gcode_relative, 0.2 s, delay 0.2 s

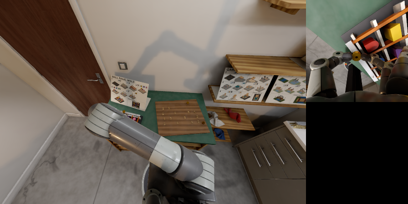R 370 530 915, 3 -3 -100, 73 -68 4, 20, tips 0 -24 157, 30 126 156, 0 19 159, -30 127 155. Base. Camera 15 164 1791, 60 6 -79, 9 -100 0

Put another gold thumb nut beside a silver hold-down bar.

G91 G1 X-0.5 Y-0.3 Z-0.2 A0.0 B0.1 C-18.8 S5.2
